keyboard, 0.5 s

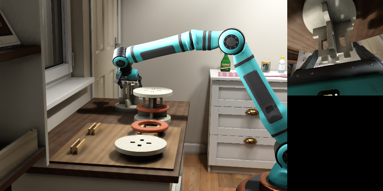R -63 392 2086, 21 79 58, -94 1 34, 110. Camera 515, 0 21 98, 100 -1 0

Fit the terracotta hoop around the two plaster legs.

> d23 r70 s62 k6 q8 j7
